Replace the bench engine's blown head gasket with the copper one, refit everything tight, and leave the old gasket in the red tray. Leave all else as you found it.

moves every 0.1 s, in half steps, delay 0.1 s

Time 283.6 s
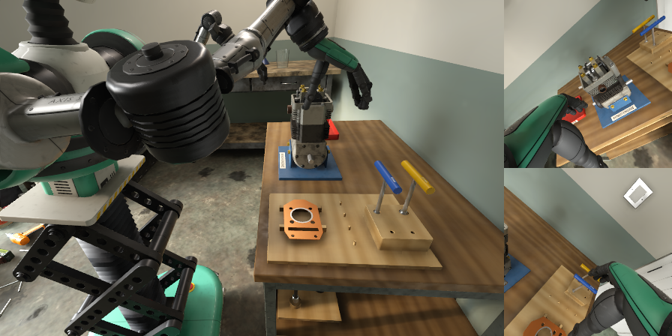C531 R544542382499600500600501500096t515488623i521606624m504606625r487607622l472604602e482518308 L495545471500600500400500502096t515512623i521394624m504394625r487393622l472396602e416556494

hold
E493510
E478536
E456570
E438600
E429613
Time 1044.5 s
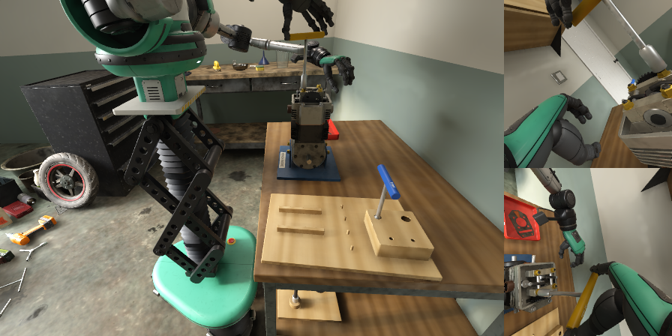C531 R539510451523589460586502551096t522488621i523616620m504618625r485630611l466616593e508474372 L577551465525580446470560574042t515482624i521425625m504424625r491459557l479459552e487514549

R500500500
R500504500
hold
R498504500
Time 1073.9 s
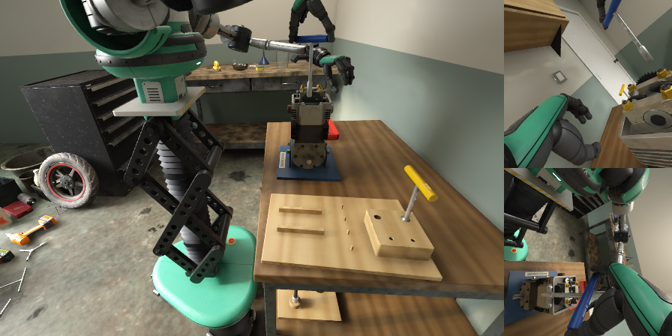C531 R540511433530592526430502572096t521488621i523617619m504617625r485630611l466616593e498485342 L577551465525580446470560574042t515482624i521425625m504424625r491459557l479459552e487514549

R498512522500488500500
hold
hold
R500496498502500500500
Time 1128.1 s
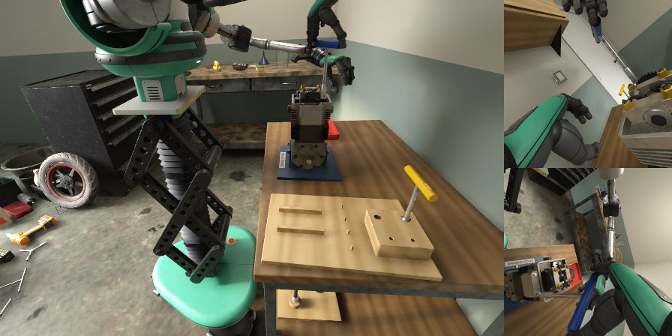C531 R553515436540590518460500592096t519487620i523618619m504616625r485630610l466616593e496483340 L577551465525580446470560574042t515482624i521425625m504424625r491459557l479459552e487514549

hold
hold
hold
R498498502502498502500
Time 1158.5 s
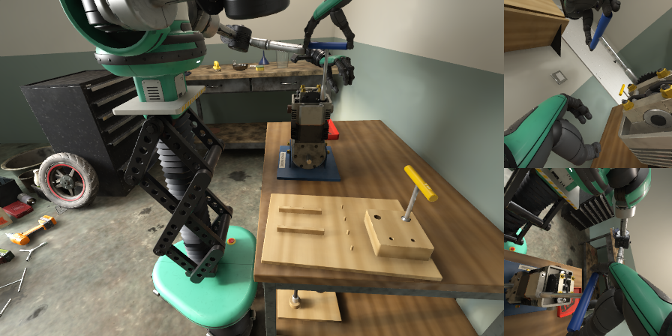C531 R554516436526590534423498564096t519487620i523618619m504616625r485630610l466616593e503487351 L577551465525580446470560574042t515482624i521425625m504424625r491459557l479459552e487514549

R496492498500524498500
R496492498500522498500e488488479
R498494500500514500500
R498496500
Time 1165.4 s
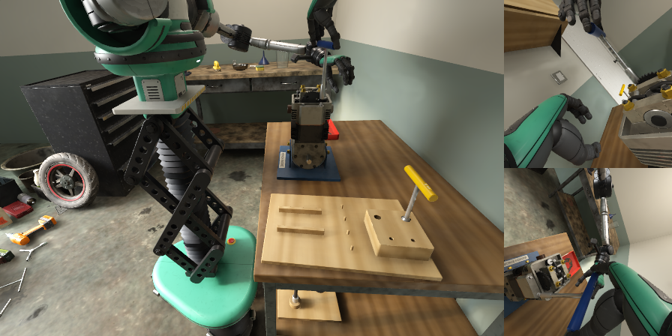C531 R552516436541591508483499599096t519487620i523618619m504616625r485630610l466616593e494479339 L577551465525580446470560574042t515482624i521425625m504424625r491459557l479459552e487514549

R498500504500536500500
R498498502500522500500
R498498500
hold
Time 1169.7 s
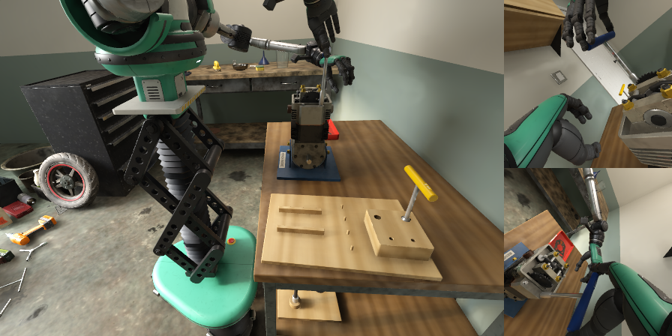C531 R552520436540591493521499598096t519487620i523618619m504616625r485630610l466616593e494474339 L577551465525580446470560574042t515482624i521425625m504424625r491459557l479459552e487514549

R500498500500524500500
hold
hold
R500498500
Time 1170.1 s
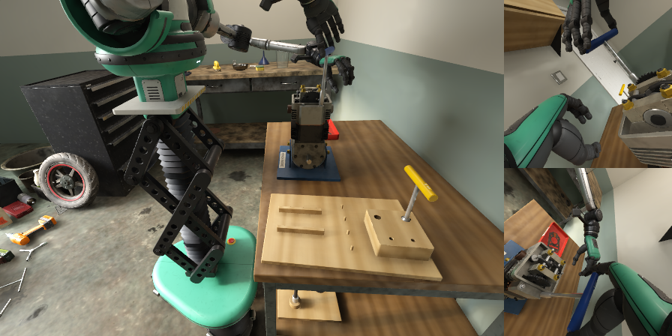C531 R552520436538592487534499594096t519487620i523618619m505616625r485630610l466616593e494471341 L577551465525580446470560574042t515482624i521425625m504424625r491459557l479459552e487514549

hold
Rt520495497i501510494m500516494
Rt510486496m500520490
Rt504486496i501509494m500520490
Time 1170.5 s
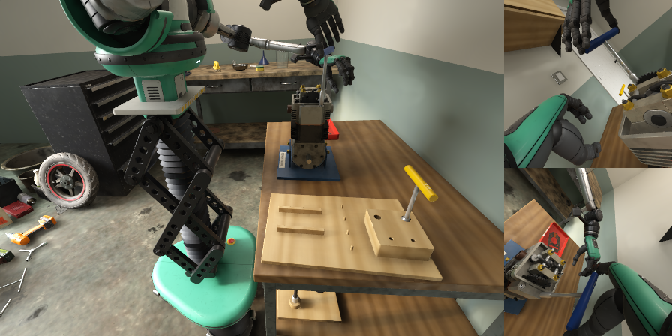C531 R552520436538591487534499594096t529485619i523623616m505623623r485630610l466616593e494471341 L577551465525580446470560574042t515482624i521425625m504424625r491459557l479459552e487514549

Rt493489497m500512493
Rt491494498m500502499
Rt491497499m500498502
Rt493497498m499496503
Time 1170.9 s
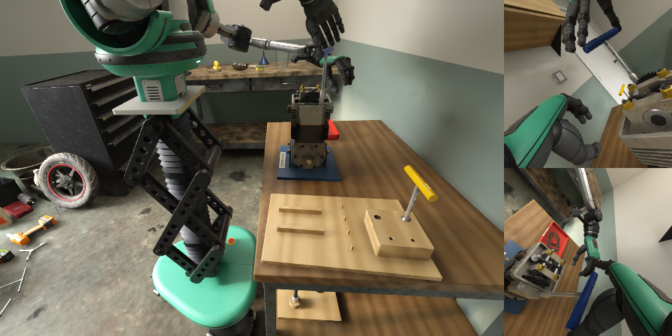C531 R552520436538591487534499594096t523474617i524629612m505638614r485630610l466616593e494471341 L577551465525580446470560574042t515482624i521425625m504424625r491459557l479459552e487514549

hold
hold
hold
R498496498508498501500
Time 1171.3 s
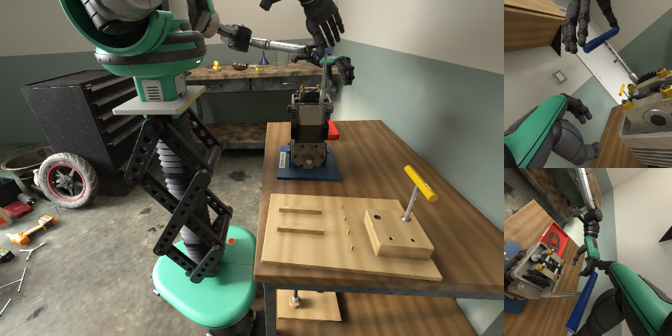C531 R552520436538591487534499594096t518470615i524629612m504635617r485630610l466616593e494471341 L577551465525580446470560574042t515482624i521425625m504424625r491459557l479459552e487514549

R500492498518496503500
R516492499524496504500t499499500
R536496503524496504500
R548494518526494504500
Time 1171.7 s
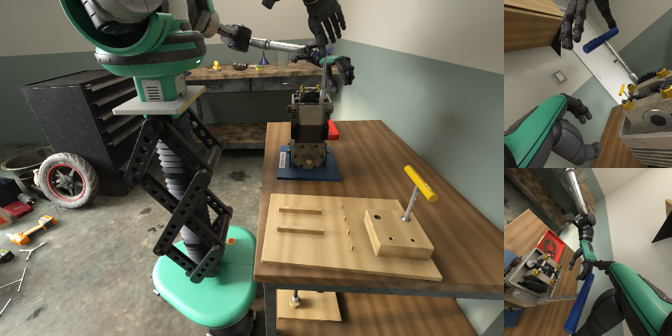C531 R554519436537593499532488594096t518474617i524629611m504635617r485630610l466616593e493474338 L577551465525580446470560574042t515482624i521425625m504424625r491459557l479459552e487514549

R541490535526494504500
R503488536522496504500
R462490531516496503500e496504494
R437494541e498488500
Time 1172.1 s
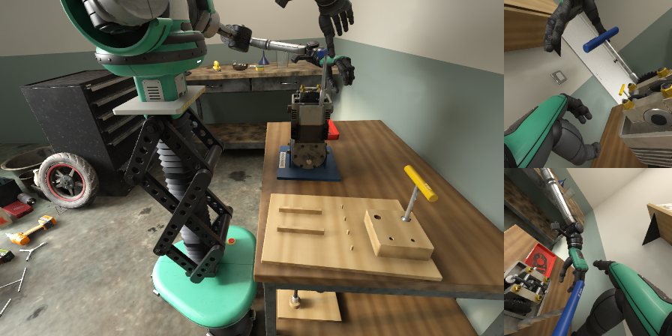C531 R559517443533593515530474592096t517475618i524629611m504635617r485630610l466616593e495479339 L577551465525580446470560574042t515482624i521425625m504424625r491459557l479459552e487514549

R437496561504500500500t500494496
R462498583t501493496
R499502590t501494496
R541502583
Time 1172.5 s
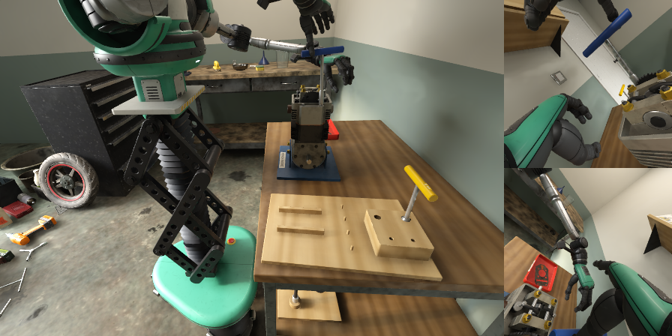C531 R549517455533593518529472591096t517470615i524629611m504635617r485630610l466616593e497477343 L576551465525580446470560574042t515482624i521425625m504424625r491459557l479459552e487514549

R569500561t500497498
R586500519t499500500
R585498487t498501501e514512525
R559498479e505508508
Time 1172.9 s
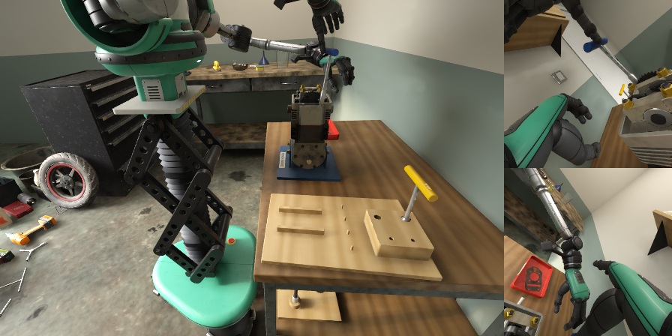C531 R562517465533593518530472591096t518468613i524629611m504635617r485630610l466616593e505478357 L577551465525580446470560574042t515482624i521425625m504424625r491459557l479459552e487514549

Rt498501500e502502504
Rt499499499
Rt500498499
hold
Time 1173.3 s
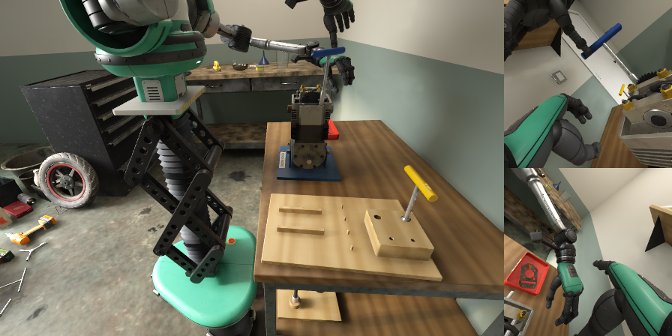C531 R567517463533593518529472591096t516470614i524629611m504635617r485630610l466616593e505479358 L577551465525580446470560574042t515482624i521425625m504424625r491459557l479459552e487514549

R503500492
R515500461
R519502430
R499500412t500497498
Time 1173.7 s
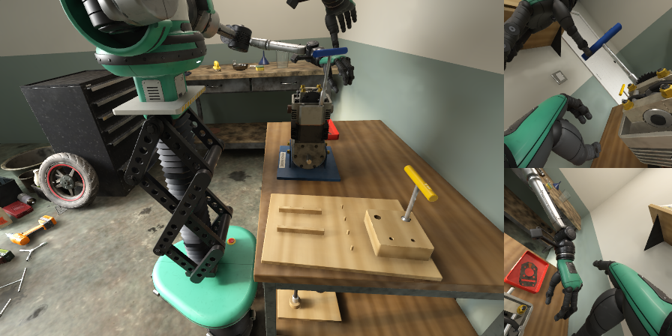C531 R569517459533592518529472591096t517472616i524629611m504635617r485630610l466616593e505480356 L577551465525580446470560574042t515482624i521425625m504424625r491459557l479459552e487514549

R467500416e458502423
R433498439e456488429
R413498471
R409502513
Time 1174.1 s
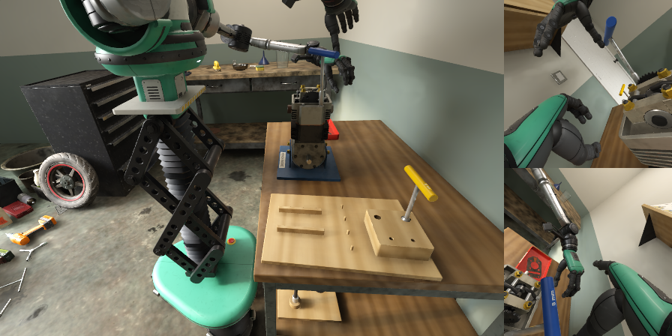C531 R559517444534592519529471591096t517469614i524629611m504635617r485630610l466616593e495480340 L577551465525580446470560574042t515482624i521425625m504424625r491459557l479459552e487514549

R424500548
R452500578
R485500591t501500500
R525500588e546492581
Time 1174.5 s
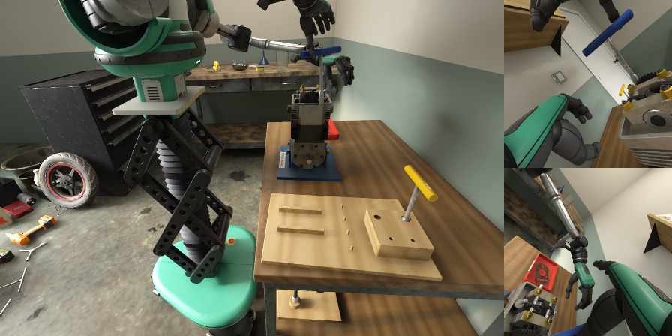C531 R548517454533593518529472591096t517469614i524629611m504635617r485630610l466616593e497478342 L577551465525580446470560574042t515482624i521425625m504424625r491459557l479459552e487514549

R558500570t502501501e538496573
R583498534e526504556
R590500499t500501500e517514533
R581498458t498499499 L500498498
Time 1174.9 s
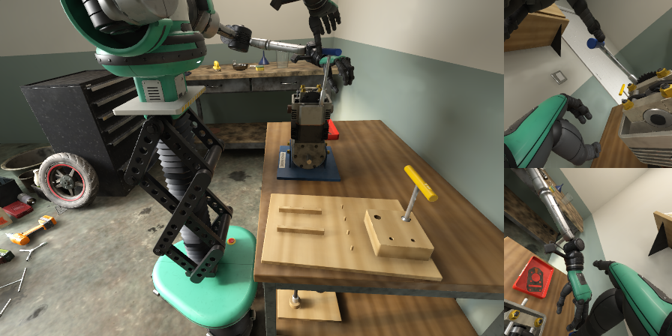C531 R562517466533593518529472591096t519470615i524629611m504635617r485630610l466616593e505478357 L577551465525580446470560574042t515482624i521425625m504424625r491459557l479459552e487514549

R559500429t496498498
R523500410t496499499
R487500409t498499499
R448498426e456498423
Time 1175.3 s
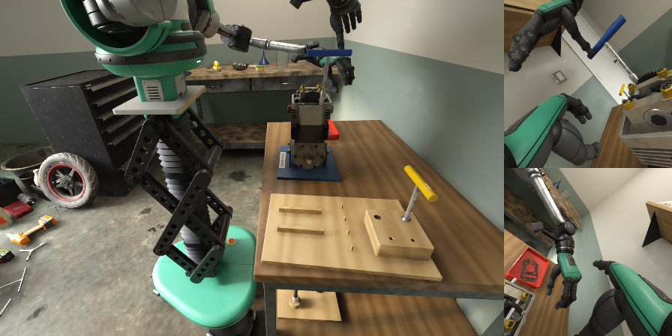C531 R569517453533593518529471591096t515469614i524629611m504635617r485630610l466616593e503481352 L577551465525580446470560574042t515482624i521425625m504424625r491459557l479459552e487514549

R422498454t502500500e455486435
R409500495
R414498531
R435502565
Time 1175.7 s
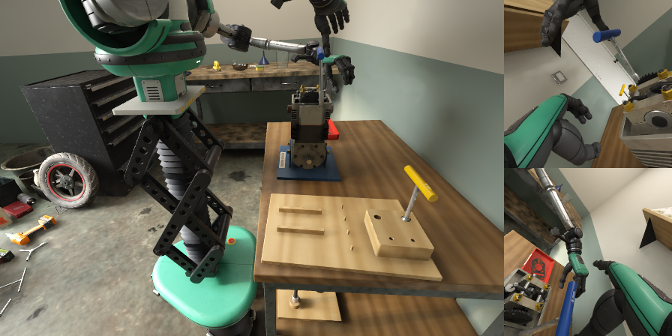C531 R553517447534592518529471591096t516470614i524629611m504635617r485630610l466616593e495480339 L577551465525580446470560574042t515482624i521425625m504424625r491459557l479459552e487514549

R467500587t505499500
R507500592
R542502579t505500500e542496579
R572500551t505500500e533498566
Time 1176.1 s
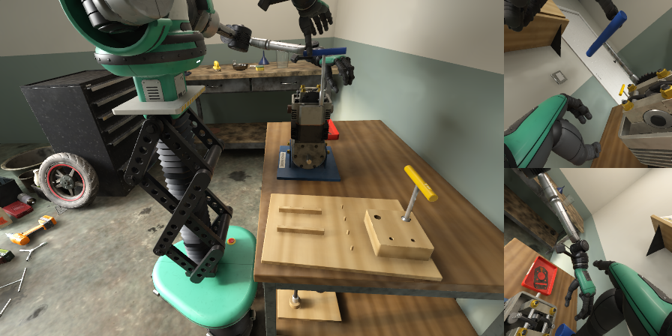C531 R552518463533593518529472591096t521469614i524629611m504635617r485630610l466616593e503479352 L577551465525580446470560574042t515482624i521425625m504424625r491459557l479459552e487514549

R588498517t505501500
R588498475t495501500
R572500442t491501501
R542500416t496500501
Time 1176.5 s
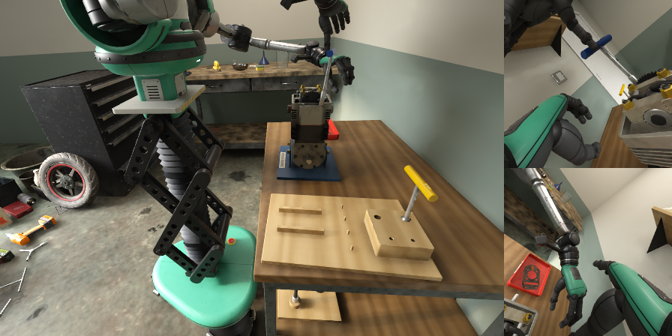C531 R568517461533593518529472591096t520470614i524629611m504635617r485630610l466616593e505481356 L577551465525580446470560574042t515482624i521425625m504424625r491459557l479459552e487513549

R505498407t500499500
R463500417t497498499e460500425
R431498439t496496498e454492427
R412500477t495496497e462486447
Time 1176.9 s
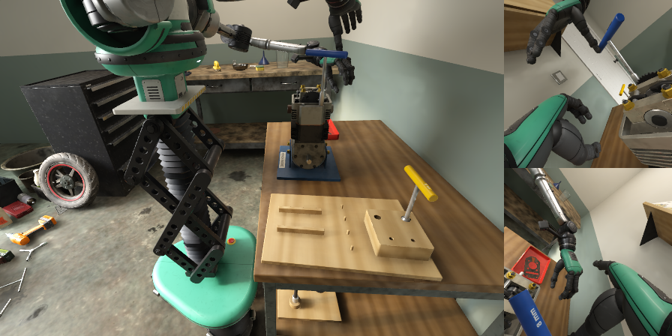C531 R566518447534592519529471591096t518474617i524629611m504635617r485630610l466616593e500482346 L577551465525580446470560574042t515482624i521425625m504424625r491459557l479459552e487514549

R411496513t499493496
R424500552t501493496
R450502576t504496497
R489500591t505495497
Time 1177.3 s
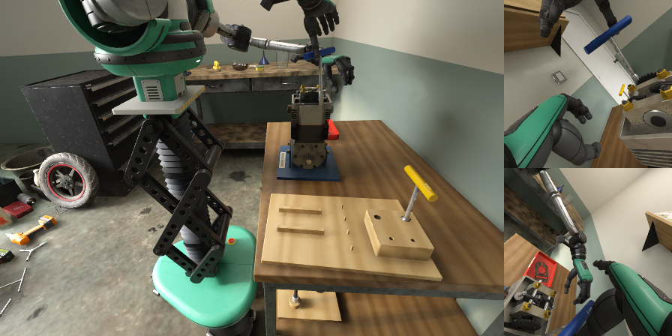C531 R549517450534592518529471591096t516471616i524629611m504635617r485630610l466616593e495480339 L577551465525580446470560574042t515482624i521425625m504424625r491459557l479459552e487514549

R527500588t503496497
R561498565t500498499e540496575
R581498536t497500499
R590498493t495501500
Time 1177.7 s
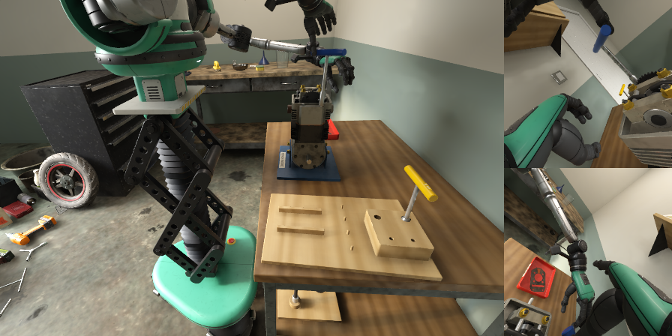C531 R558518466533593518529472591096t519467613i524629611m504635617r485630610l466616593e505479356 L577551465525580446470560574042t515482624i521425625m504424625r491459557l479459552e487514549

R581500458t494502500
R556500425t498502502
R523500410t505502502
R481500411t503500501e462506425
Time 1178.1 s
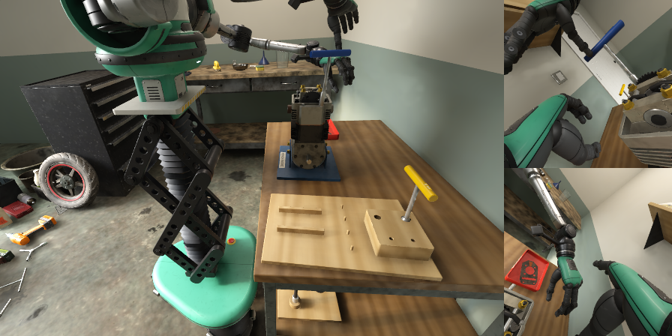C531 R570518457533593518529472591096t515470615i524629611m504635617r485630610l466616593e504482355 L577551465525580446470560574042t515482624i521425625m504424625r491459557l479459552e487514549

R450498426t500499499e456496425
R436500453t497497498e459492439
R438496479
R452502498
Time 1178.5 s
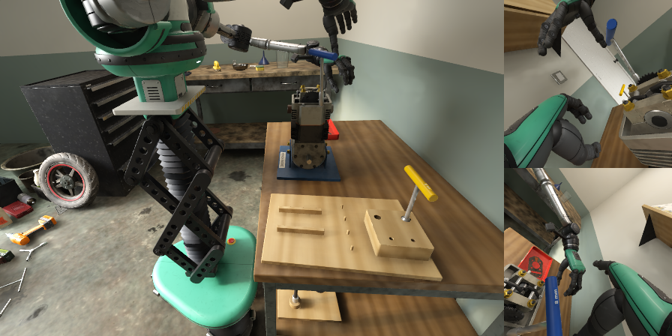C531 R560517444534592519529471591096t514471615i524629611m504635617r485630610l466616593e495482339 L577551465525580446470560574042t515482624i521425625m504424625r491459557l479459552e487513549

R468498502t504497498
R486484499t510495497
R497468492t512495497
R501458492t506495497
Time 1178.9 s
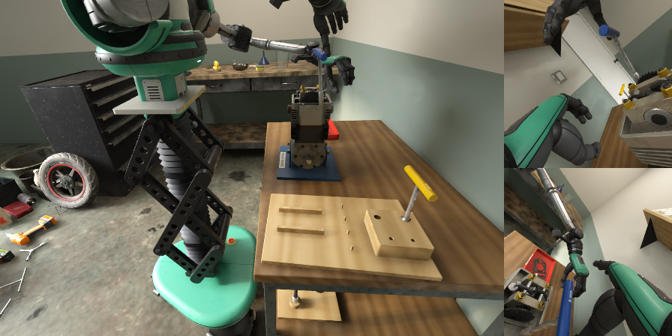C531 R556515443533592518529471591096t516470614i524629611m504635617r485630610l466616593e494481338 L577551465525580446470560574042t515482624i521425625m504424625r491459557l479459552e487514549

R500458496498496502500t505497498
R498476494490480505500t500499500
R497492492485460509500t498501501
R495504490483446513500t497501501
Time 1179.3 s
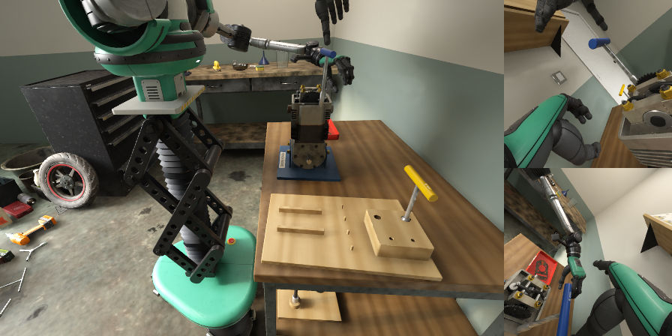C531 R555510442530594517521476595096t520468614i524629611m504635617r485630610l466616593e494480338 L576551465525580446470560574042t515482624i521425625m504424625r491459557l479459552e487514549

R493504491483440513500
R491504489481438514500t499500500
R491504489481440514500
R491506491481440514500e535492567
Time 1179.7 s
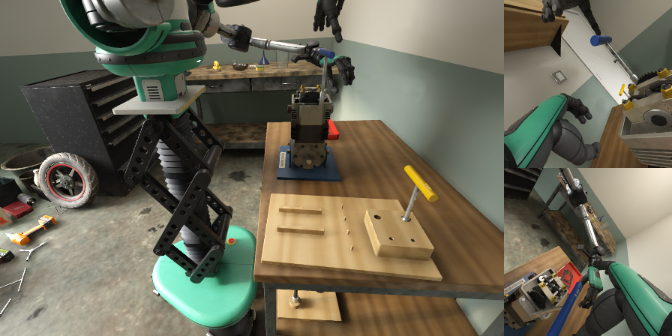C531 R554511440515598515483488598096t518470615i524629611m504635617r485630610l466616593e500483346 L577551465525580446470560574042t515482624i521425625m504424625r491459557l479459552e487514549

R491508491479440512500e532486572
R491516491479442512500e528490574
R491526491481448512500e524496570
R496542494487464507500
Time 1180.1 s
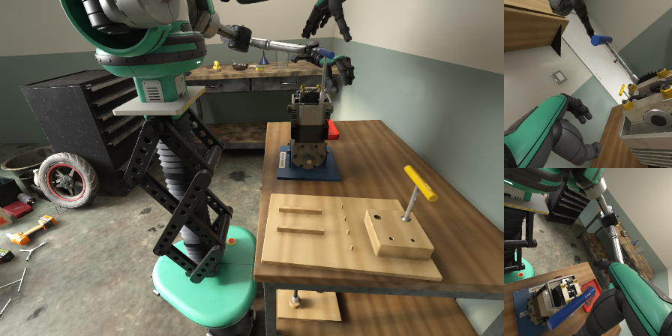C531 R551514437501600504442497582096t517470615i524629611m504635617r485630610l466616593e507482363 L577551465525580446470560574042t515482624i521425625m504424625r491459557l479459552e487514549

R498550496494482502500
R498550498
R500542498
R500524498
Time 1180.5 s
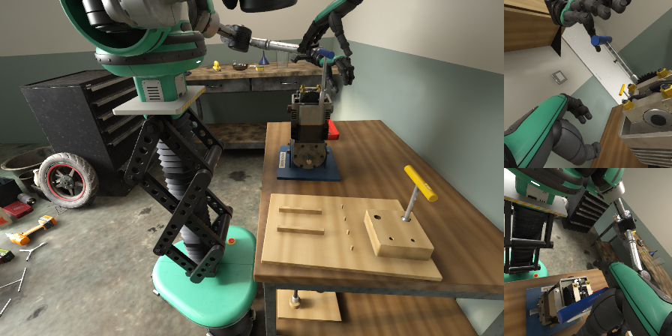C531 R551524437500600502436498577096t517470615i524629611m504635617r485630610l466616593e508486365 L577551465525580446470560574042t515482624i521425625m504424625r491459557l479459552e487514549

hold
hold
hold
hold
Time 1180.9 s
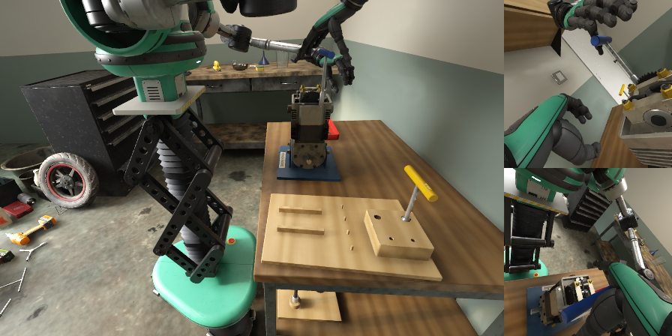C531 R551525437500600502436499577096t517470615i524629611m504635617r485630610l466616593e508487365 L577551465525580446470560574042t515482624i521425625m504424625r491459557l479459552e487514549

hold
Rt502501500i500498501m500495502r501495504
Rt498508505i498487509m500483508r502481510
Rt497518509i498482510m500480509r502481509
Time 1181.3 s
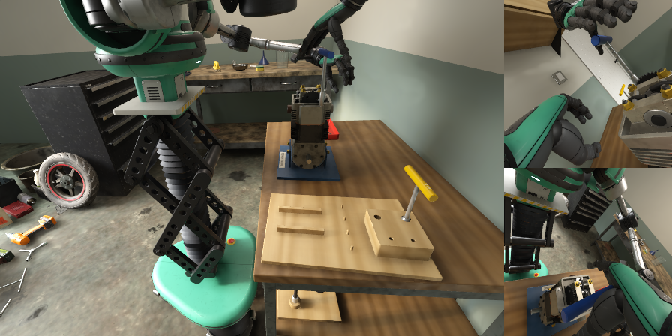C531 R551525437500600502436499577096t518472616i523624615m504628620r486622615l466616593e508487365 L577551465525580446470560574042t515482624i521425625m504424625r491459557l479459552e487514549

Rt496525508i499481509m500479507r500480508
Rt498532506i501480507m499479505r498479505
Rt498536505i503480505m499479503r496479504
Rt498525503i502479503m499479501r498479502
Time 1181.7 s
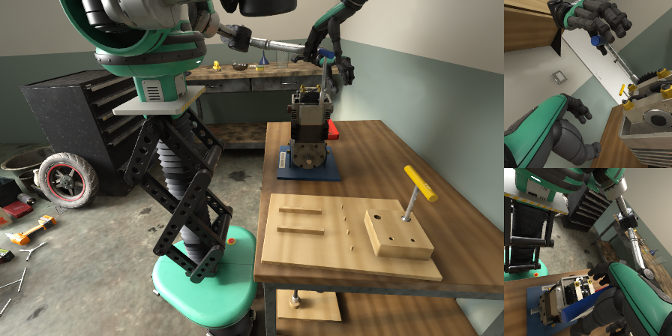C531 R551525437500600502436499577075t513509626i523597626m503599629r484594624l466616593e508487365 L577551465525580446470560574042t515482624i521425625m504424625r491459557l479459552e487514549

Rt499514501i500479501m500479499r501480500
Rt500511499i498480499m501479497r502480498
Rt501511499i498480498m501480496r503480497
Rt503514498i498481496m501481494r502481495
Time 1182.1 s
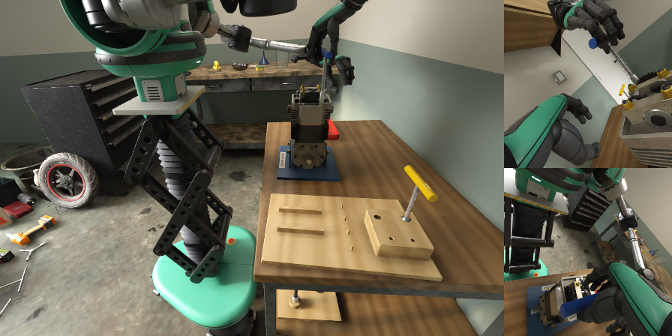C531 R551525437500600502436499577032t512524627i523570626m503572626r485572624l466616593e508487365 L577551465525580446470560574042t515482624i521425625m504424625r491459557l479459552e487514549

Rt504516497i498481494m501482492r502481494
Rt505516497i499483494m501483493r502482493
Rt505517496i499485495m501486494r502482492
R500498500500504500500t505518495i499489496m501487494r502483492
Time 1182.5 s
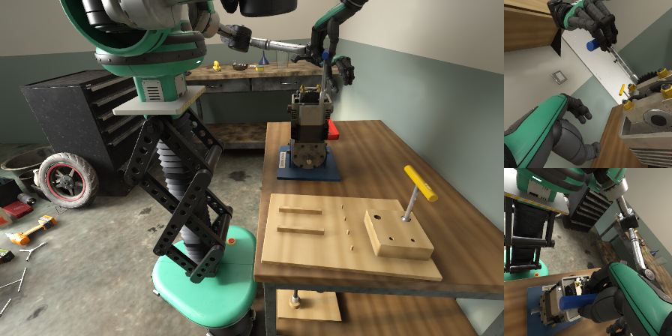C531 R551525437500600501435499576005t515530626i521547619m505553619r487560620l466616593e508487365 L577551465525580446470560574042t515482624i521425625m504424625r491459557l479459552e487514549

R500498500500516502500
R500498500500532502500t498507498i500496497r503484491
R500496500500548500500t497512496i500494495r503484490e484494451
R500494500500558498500t497520494i499494495r502484490
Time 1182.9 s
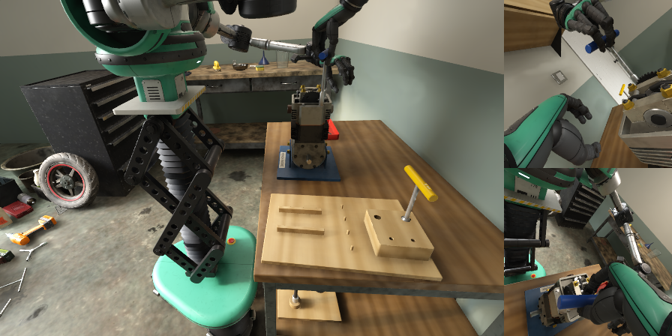C531 R551526438498600501449498586003t513527625i520541616m508550618r490555617l466616593e507487361 L577551465525580446470560574042t515482624i521425625m504424625r491459557l479459552e487514549

R502494500500562498500t502529491i500495496
R502492500502560498500t508536488i500496497r498485491
R502492498502552498500t512534489i500497498
R500490498502540498500
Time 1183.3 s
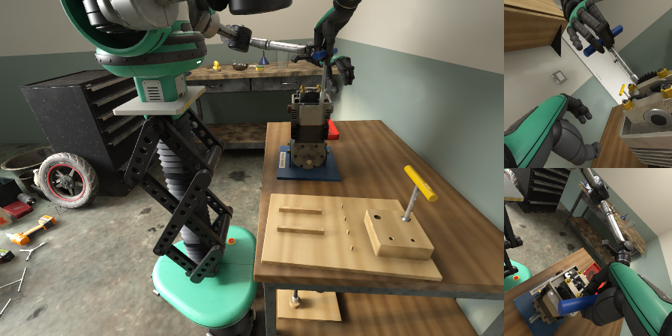C531 R551526438498600501483499599000t511532624i520541615m508552619r487553616l466616593e503486352 L577551465525580446470560574042t515482624i521425625m504424625r491459557l479459552e487514549

R500490498502524498500
R502490498
hold
hold
R502490498500508498500
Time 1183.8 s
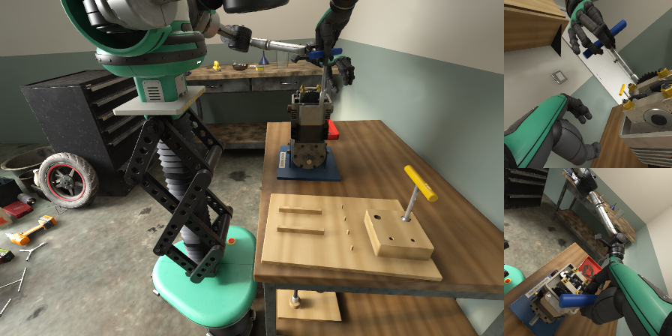C531 R551526438498600501491499600000t511533625i520541615m508552619r487553616l466616593e503486350 L577551465525580446470560574042t515482624i521425625m504424625r491459557l479459552e487514549

R502494500500514500500e498486496
R504498504498522500500
R504498504500536500500
R504498502500546498500
